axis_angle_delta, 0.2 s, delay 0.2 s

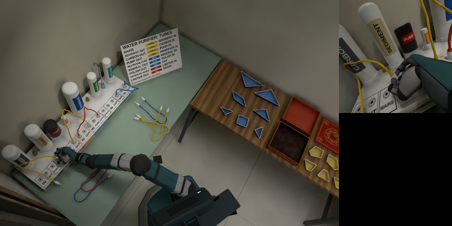R 617 508 80, 18 91 -38, 98 -19 0, 0, tips 19 35 106, 19 58 108, 6 32 84. Base. Camera -12 351 1580, 32 -33 -89, -56 -82 11

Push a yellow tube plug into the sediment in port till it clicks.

position: 0.1 0.5 -0.6; thumb: 0.1 1.5 -0.8; index: 0.3 -1.5 -1.0; middle: 0.0 0.0 0.1
base: 0.0 0.0 0.0
